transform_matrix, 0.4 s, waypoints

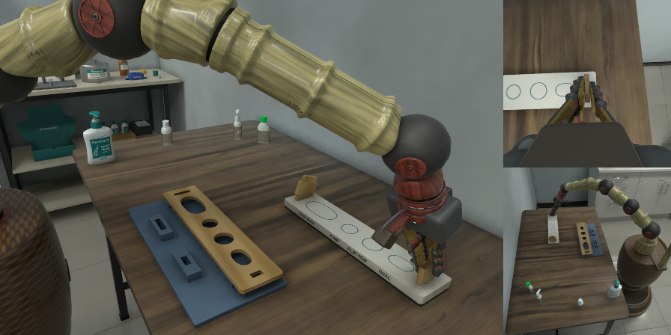R 739 -553 61, 48 0 -88, 0 -100 0, 9. Base. Camera 201 -801 465, 49 76 -41, 84 -53 2
matrix: 0.879 -0.001 0.476 0.739 -0.003 -1.000 0.004 -0.553 0.476 -0.004 -0.879 0.061; gripper: 0.009
base: 0.000 0.000 0.000

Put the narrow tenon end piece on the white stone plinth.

matrix: 0.879 -0.001 0.477 0.739 -0.003 -1.000 0.003 -0.553 0.477 -0.004 -0.879 0.055; gripper: 0.000
